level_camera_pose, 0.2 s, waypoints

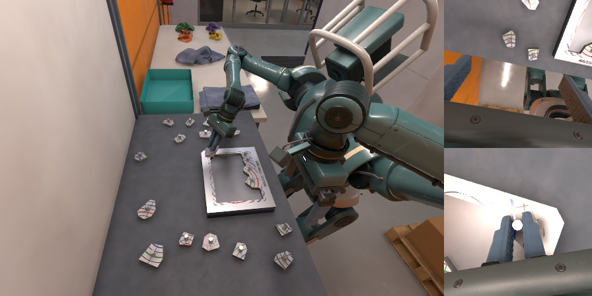R -5 580 638, -35 90 -27, -61 0 79, 13. L 183 369 274, 0 100 0, -13 0 99, 110. Base. Camera 693, 4 68 74, 100 -6 0
R499645410465590473439500579013 L546592318500600500487500599110 B500500500

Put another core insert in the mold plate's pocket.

R504647412467590472436501577000 B499500500
